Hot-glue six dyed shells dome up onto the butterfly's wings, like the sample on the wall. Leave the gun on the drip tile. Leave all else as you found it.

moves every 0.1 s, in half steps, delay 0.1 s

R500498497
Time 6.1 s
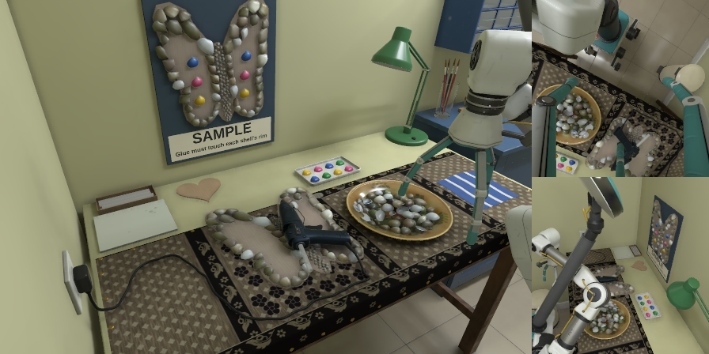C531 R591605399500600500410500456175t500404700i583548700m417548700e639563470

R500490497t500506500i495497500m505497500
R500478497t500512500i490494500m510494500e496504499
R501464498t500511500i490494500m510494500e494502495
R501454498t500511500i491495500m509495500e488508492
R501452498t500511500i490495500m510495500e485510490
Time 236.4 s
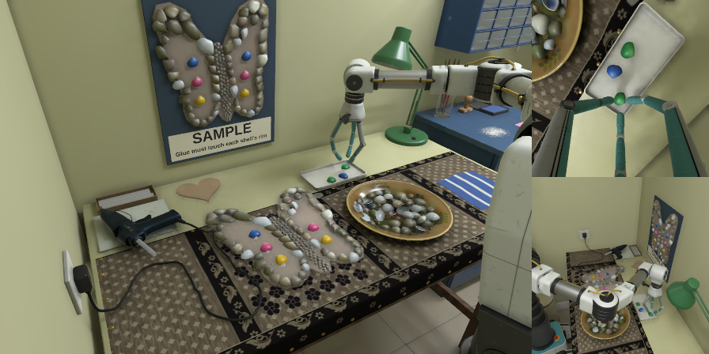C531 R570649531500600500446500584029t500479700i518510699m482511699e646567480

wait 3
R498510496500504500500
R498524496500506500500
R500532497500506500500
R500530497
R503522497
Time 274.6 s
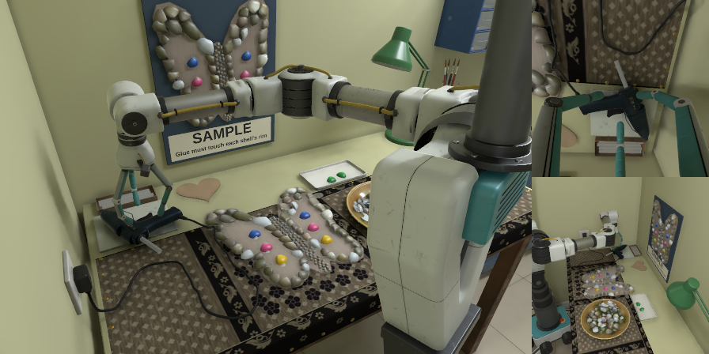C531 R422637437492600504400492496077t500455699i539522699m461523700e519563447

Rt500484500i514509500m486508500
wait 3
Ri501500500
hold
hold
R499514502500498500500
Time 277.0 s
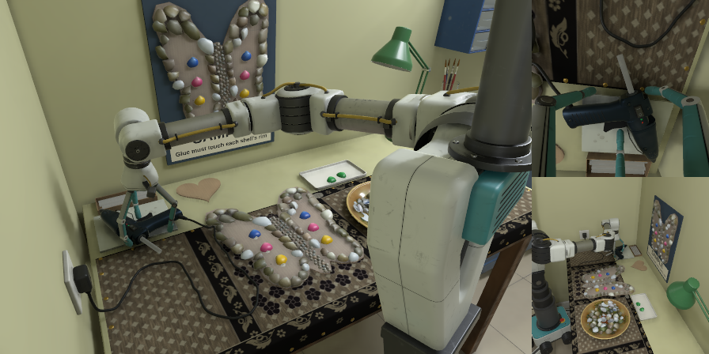C531 R421653440492600504401493492106t500441699i552529699m448530700e518572444

Rt500505500i495498500m504498500
Rt500505500i495498500m504498500
Rt500505500i496497500m504498500
Rt500505500i496497500m504498500
Rt500505500i496497500m504497500
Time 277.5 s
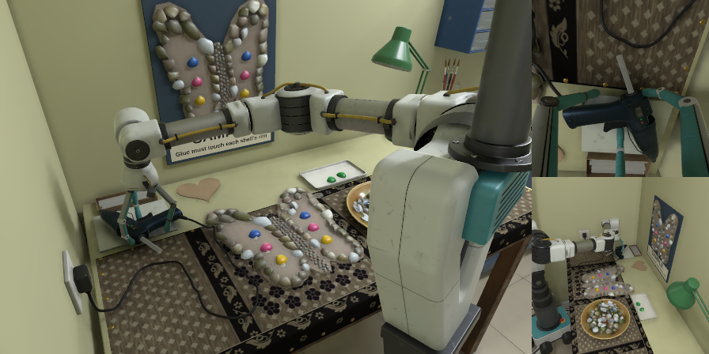C531 R421653440492600504401493492091t500450699i545526699m455527700e518572444

Rt500505500i500501500m504497500
Rt500505500i501501500m500500499
Rt500505500m499500500
Rt500505500
Rt500505500
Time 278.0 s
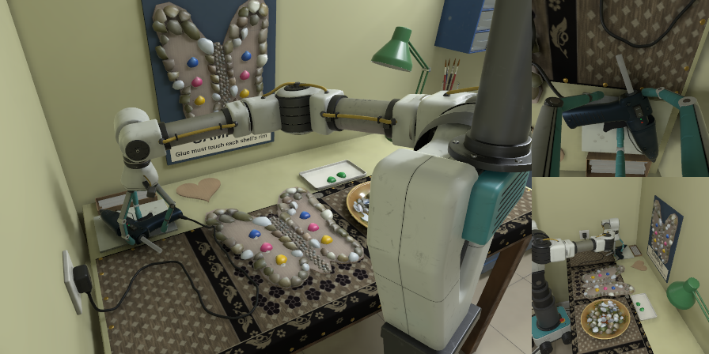C531 R421653440492600504401493492085t500458700i546526700m455526700e518572444

Rt500505500
Rt500505500
Rt500505500
Rt500505500
Rt500505500
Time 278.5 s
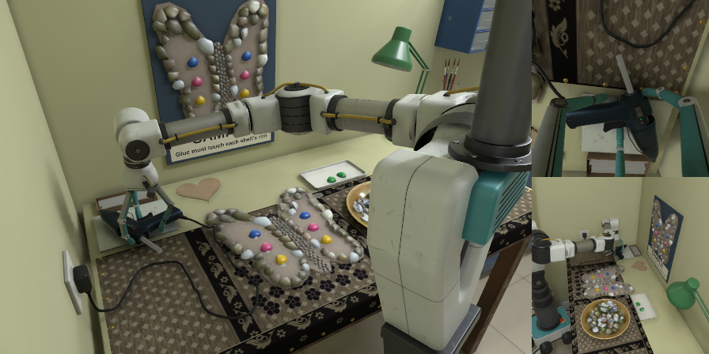C531 R421653440492600504401493492079t500467700i546526700m455526700e518572444

Rt500505500
Rt500505500
Rt500505500
Rt500505500
Rt500501500i499500500m501500500
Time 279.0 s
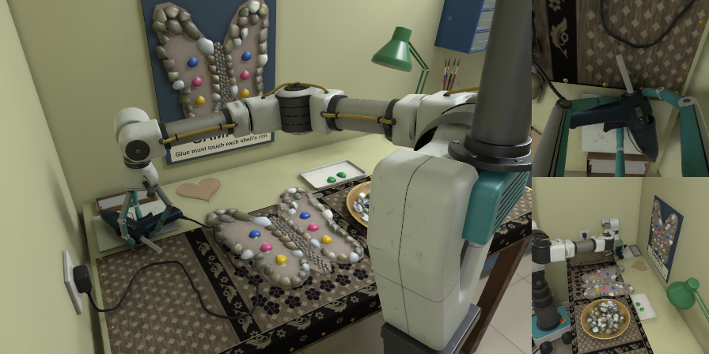C531 R421653440492600504401493492074t500475700i546526700m455526700e518572444

Rt500504498i493496499m507496499
Rt500508497i487493499m513493498
Rt500509497i487493499m513492498
Rm513493499
Rt500505499i490496499
Ri490497499m514494499
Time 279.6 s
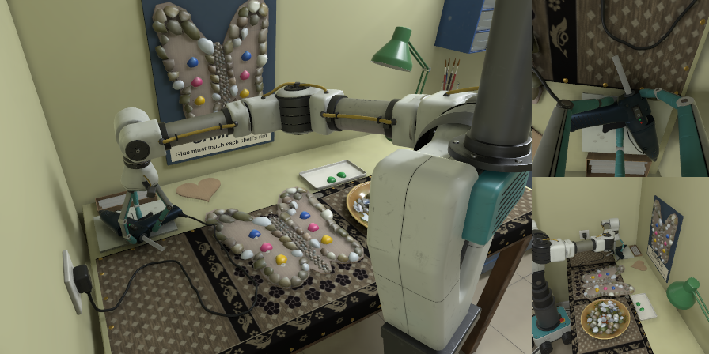C531 R421653440492600504401493492066t500479698i542523699m456524699e518572444

hold
hold
R503482497i490498499e497486500
R503464497
R501444498
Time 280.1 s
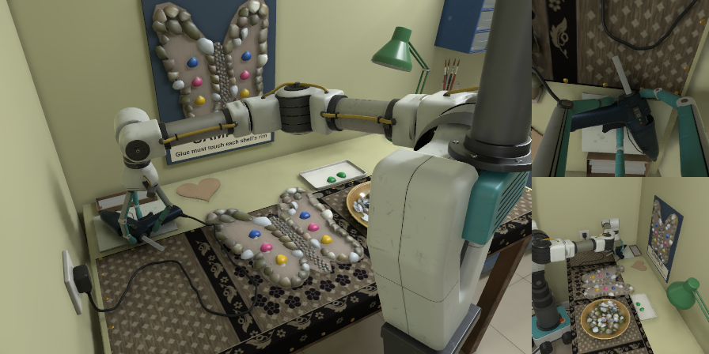C531 R421653440492600503401493492065t500479698i542523699m457524699e518571445

R500432497m511493499
R501424496
R501424496
R501432498
R501448498
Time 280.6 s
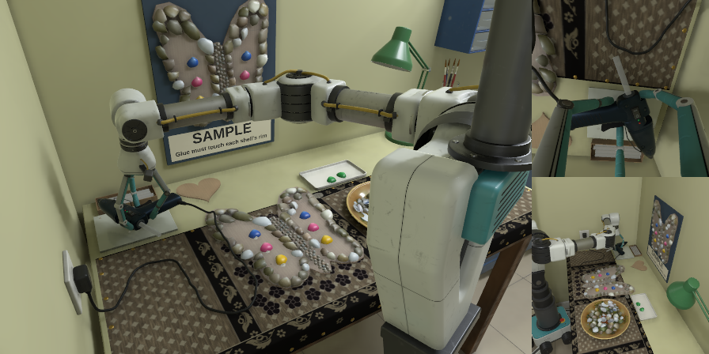C531 R421641439492600503401492492064t500479698i540523699m457524700e519565446

R501466498
hold
hold
hold
hold
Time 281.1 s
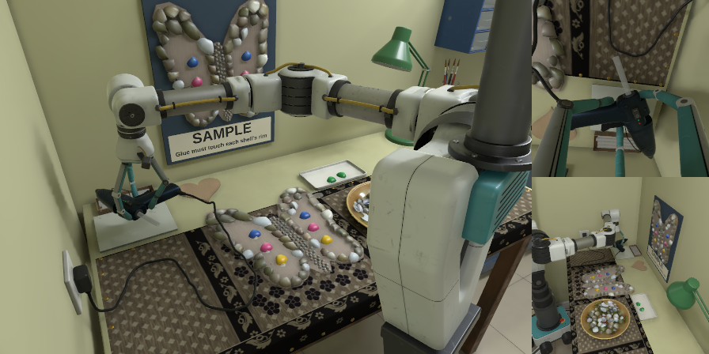C531 R421634440492600503401493492064t500479698i540523699m457524700e519562446

B498497500
B492488498
R503494497t500504499m512493498 B484474496
B476462495
Rm513493498 B471454494
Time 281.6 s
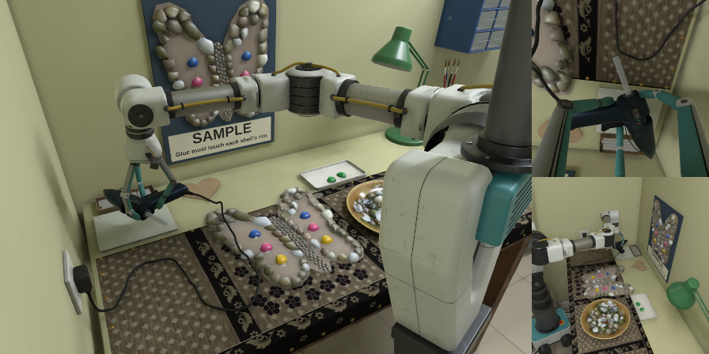C531 R428635441493600504400494492064t500479698i540523699m457524699e525562448

B469451493
B470454493
B474461494
B481472495
B489485497
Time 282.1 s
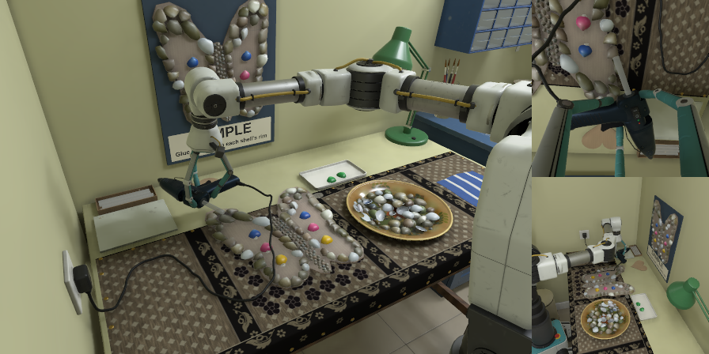C531 R461634452492600503400492495064t500479698i540523699m458523699e556562455

hold
hold
hold
hold
hold
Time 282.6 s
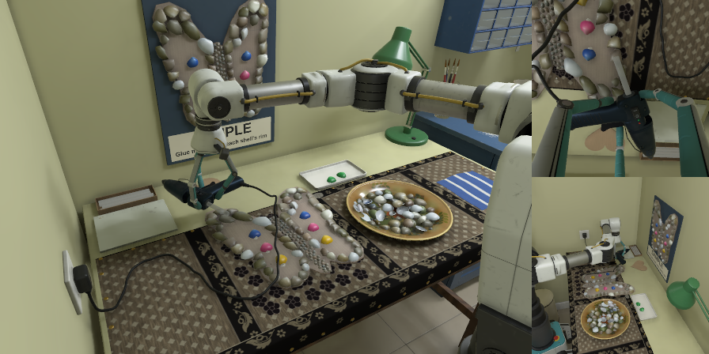C531 R462634451493600504400493495064t500479698i540523699m458523699e560562454

hold
hold
hold
hold
hold
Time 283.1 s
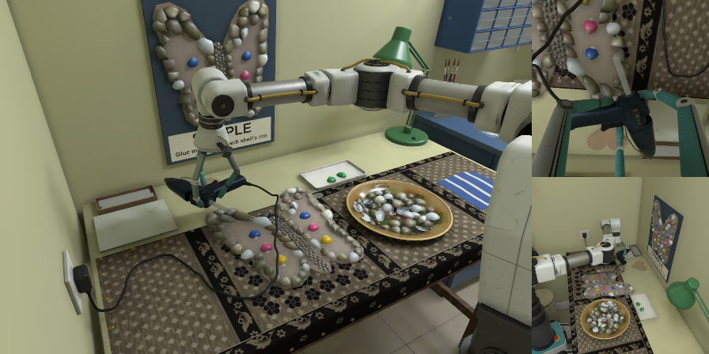C531 R464634452492600504400493495064t500479698i540523699m458523699e562562455

R511488491495502496500
R524476484489502491500
R541462474485504484500
R553454466479506479500
R563444457472508474500
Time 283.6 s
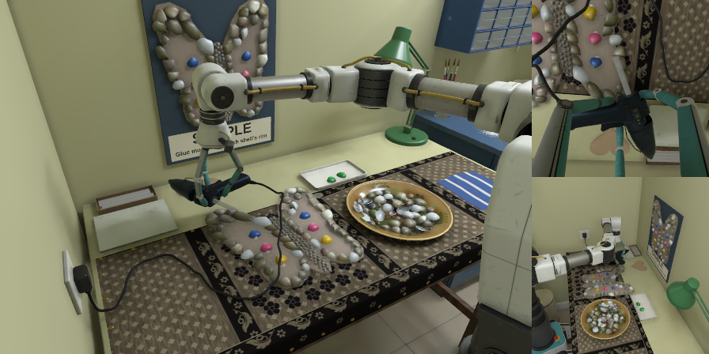C531 R469630448499600496400499498064t500479698i540523699m458523699e562560456

R573440452468510470500
R583436450465510467500
R593440453466510466500e518474516
R605452464469510468500e538466533
R616466476472510471500e560458546
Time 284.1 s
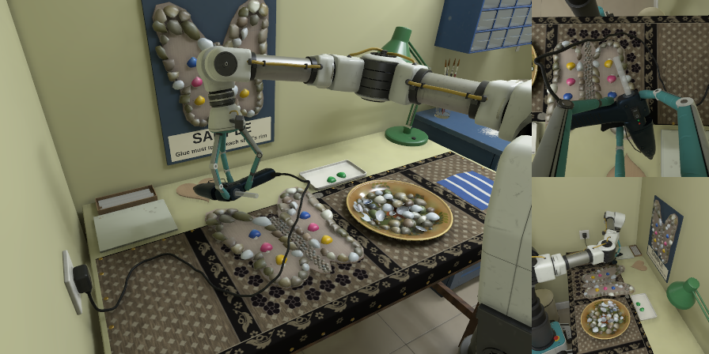C531 R485620439517595476402518502064t500479698i540523699m458523699e564558458

R625482486476510476500e577472558
R630492496479510479500i493497499e591490563
R633500501482508482500e593506561
R634504504484508481500e596514557
R632504503484508481500e599518551
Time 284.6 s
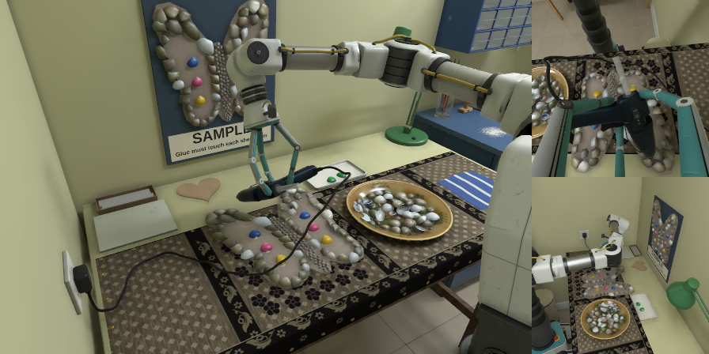C531 R511617436529587460406533504064t500479698i540523699m458523699e580553469

R632504503484508481500e601518545
R629504503483508483500e601518539
R625504502483508483500m513493498e596518532
R612502501485506484500e588516526
R597502501489506485500e574514519
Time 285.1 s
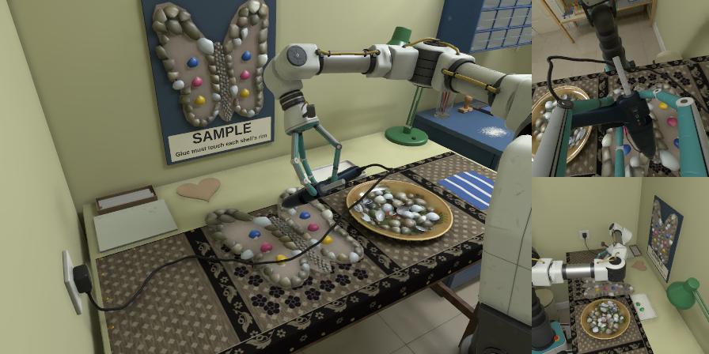C531 R537618437536578449411545505064t500479698i540523699m458523699e601556479

R575500501491504489500e562510514
R555500500494504492500i494497499
R533498499
R517498496498500496500
R505496497
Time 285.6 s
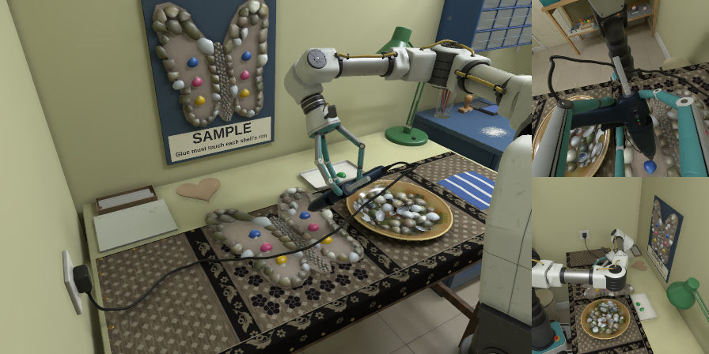C531 R550618437539573444414550505063t500479698i540523699m458523699e613557482

hold
hold
hold
hold
hold
R500496500
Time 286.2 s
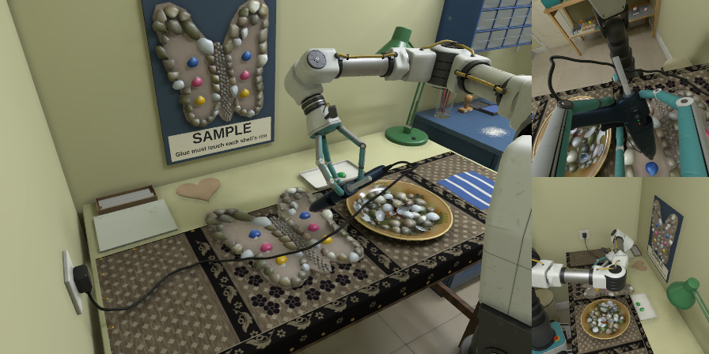C531 R551618437540572443414551505063t500479698i540523699m458523699e613557482

hold
hold
hold
hold
R500510497500500500500
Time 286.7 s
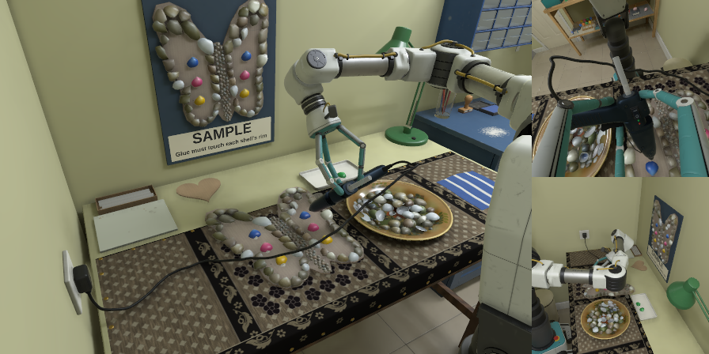C531 R551618437540572443414551505063t500479698i540523699m458523699e613557482

R500522500498500499500
R500532500
R500532500
R500522497
hold
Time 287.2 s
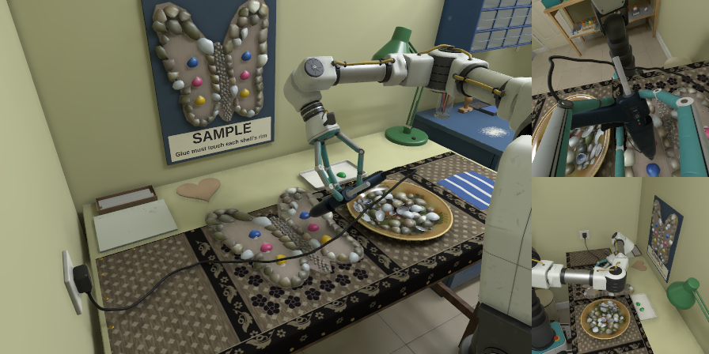C531 R551623438540571443415552504063t500479698i540523699m458523699e613560482

R498502499500500500500
hold
hold
hold
Rt499512497i482490497m523487496
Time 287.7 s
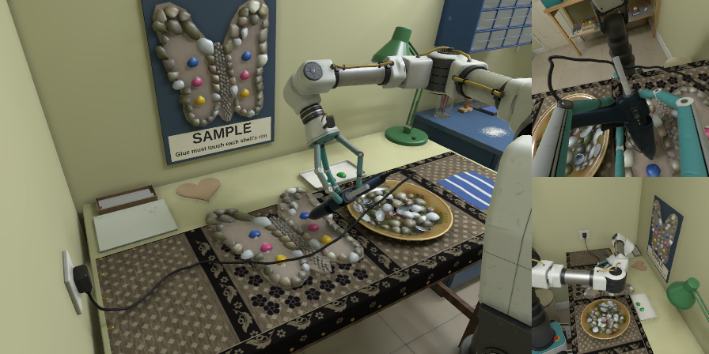C531 R551624438540571443415552504063t500479698i540523699m458523699e613561482

Rt499523492i466482491m537479490
Rt499527489i461479488m544475486
Rt499525491m545475486
Rt499523492i463480489m545475486
Rt499522492
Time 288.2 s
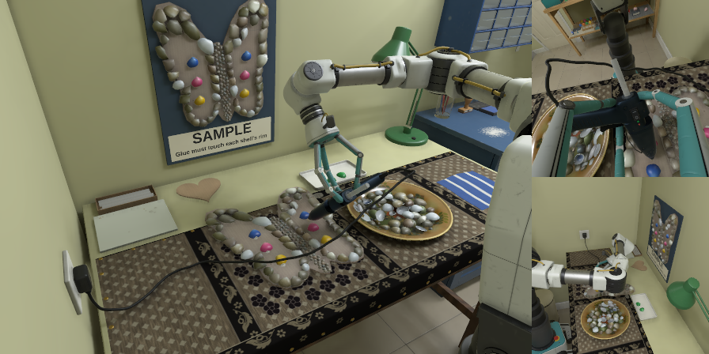C531 R551624438540571443415552504056t500485696i536521698m460522699e613561482

Rt499521492i463479489
hold
R500492497t499515496i472484493m533484492
R500486497t499510497i478488495m526489494
R501478496t499506499i483490497m521492496
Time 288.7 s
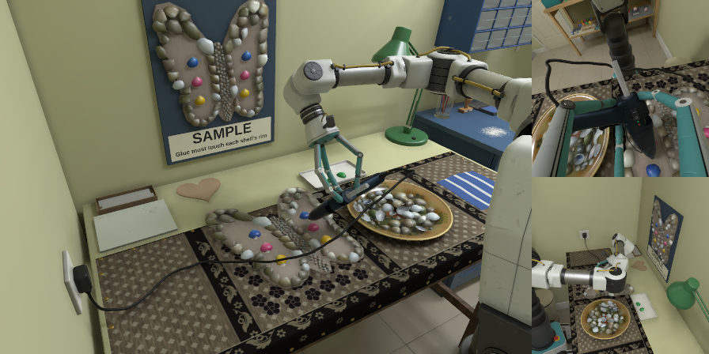C531 R551624438540571443415552504054t500485697i536521698m462519699e613561482

R502474494t499504500i487492498m518494497
R505476485t499503500i490494499m515495498
R508482472t499503499i491497499m513495498
R514488454t499503499i492499499m512494498
R518492439t499502499i493500499m512493498
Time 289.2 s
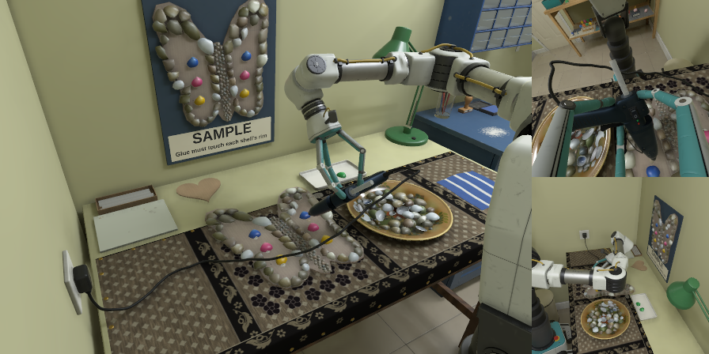C531 R552620435540571443415552504059t500482698i537520698m460523699e613559482

R521498436i494500499m512493498e514498502
R519504445m512493498e511500502
R514514459t499502500i495500500e507504501
R507520477
R502520489i496500500
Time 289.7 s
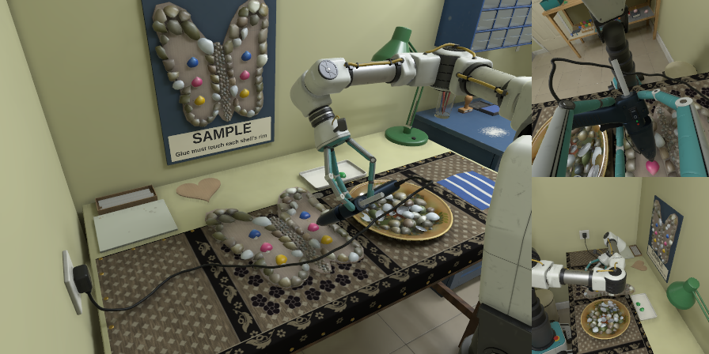C531 R555621425541571443415552504060t500481698i537521699m458523699e615559482

hold
hold
hold
Rt499501499m512493499
hold
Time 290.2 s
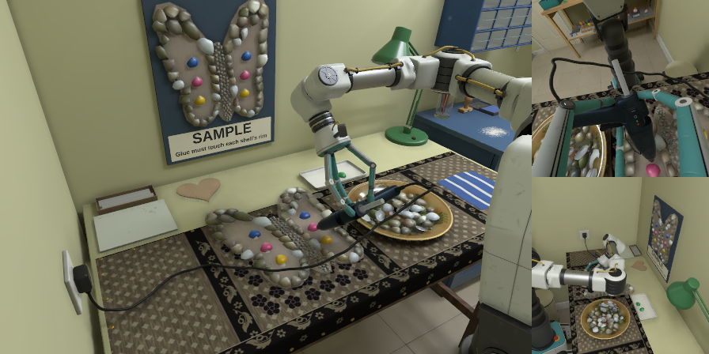C531 R555624424540571443415552504061t500481698i537522699m458523699e615561482

R501498496
R502502494m514493498
R503504490
Rm513493498
R501500493i496500500
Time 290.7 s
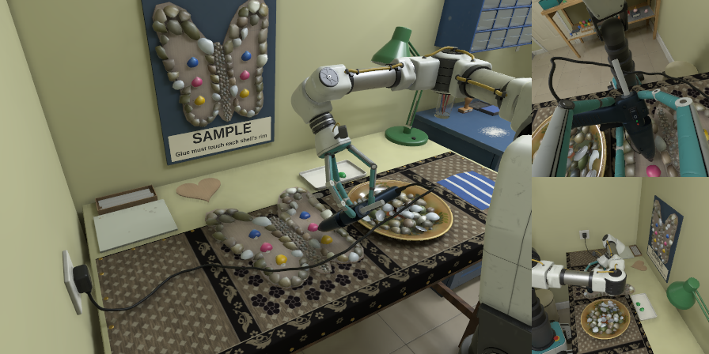C531 R555625424540571443415552504061t500481698i537522699m457523699e615561482

hold
hold
Rt499511496i484494497m525486495
Rt499522492i469485492m539477490
Rt499526490i463481489m545474486
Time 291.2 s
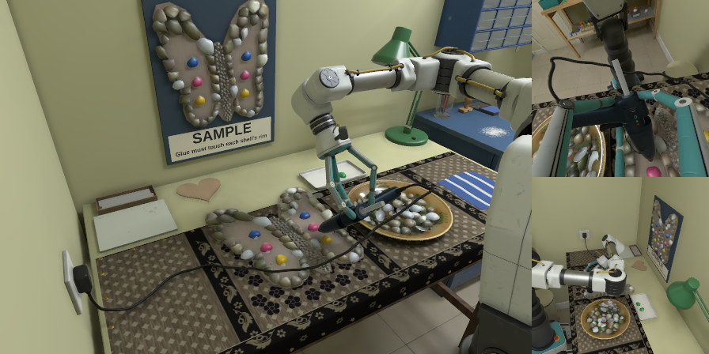C531 R556625423540571443415552504059t500482697i536522699m458523699e615561482

Rt499524491m546474486
Rt499523491
Rt499523491i465479489
Rt499522492m544477486
hold
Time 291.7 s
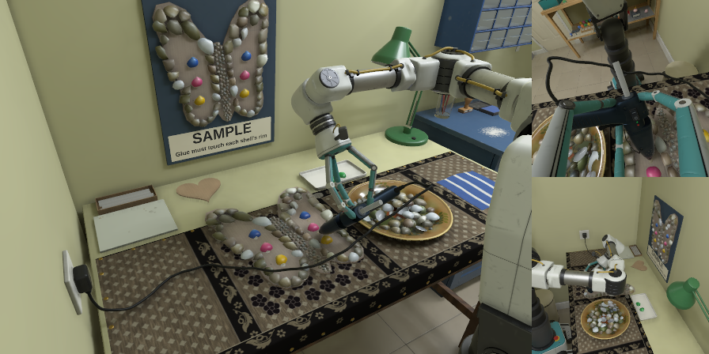C531 R556625423540571443415552504054t500484696i534522698m461520699e615561482

R500494497t499515495i474483493m532485491
R500486497t499510497i481487495m525489494
R500478497t499506499i485490497m520492496
R502474494t499504500i489493498m516494497
R506476487t499504500i491495499m514494498
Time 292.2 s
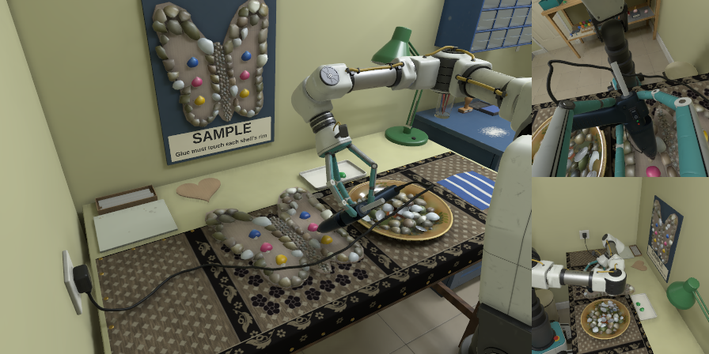C531 R556623423540571443415552504055t500483697i536520698m462521699e615561482

R512480476500500500500t499504499i492498499m513494498
R521486460498500499500t499503499i494499499m512493498
R528490445i494500499m511493498
R530496441497500497500t499502499i495500499m511493498
R527504447
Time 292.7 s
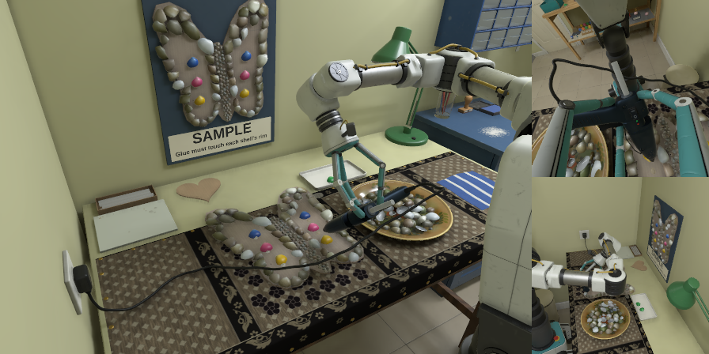C531 R559620417541571442415552504059t500481698i537521699m459523699e617560482

R520512462i496500500
R511520478
R505520488i497500500
Rm512493499
hold
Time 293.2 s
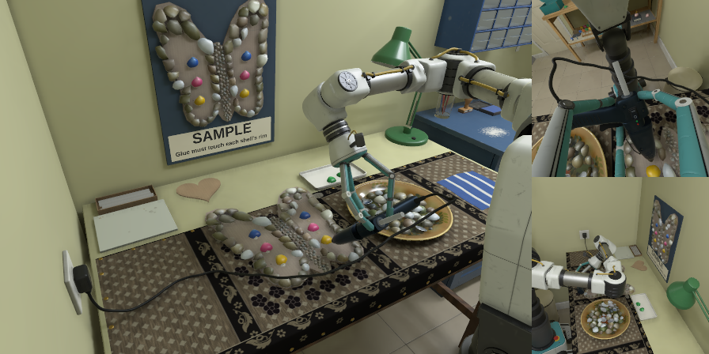C531 R562624411541570441415553503060t500481698i537521699m458523699e618562482

hold
Rt499502500
hold
Rt499505499i492497499m518489497
Rt499516494i477489495m532481493
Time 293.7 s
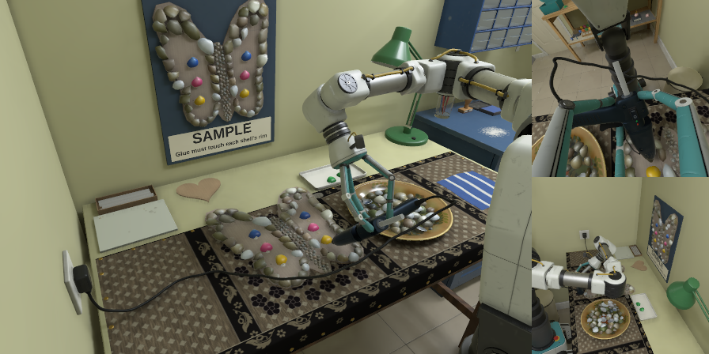C531 R562624411541570441415553503061t500481698i537522699m458523699e618562482

Rt499526489i464481489m545474486
Rt499526489i464481489
Rm545474485
Rt499522492i466479490
Rt499522492i466478489
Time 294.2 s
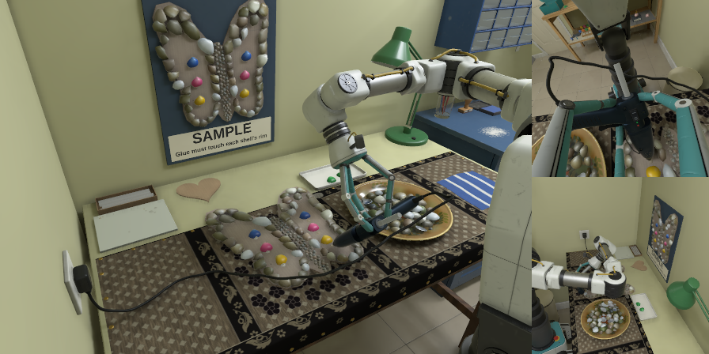C531 R562624411541570441415553503054t500485696i534523698m460521698e618562482

Rt499522492m543477486
hold
R501492498t499515495i475482493m531485492
R501480498t499510498i481486496m524489495
R500470497t499506499i486489497m519492496e504480501
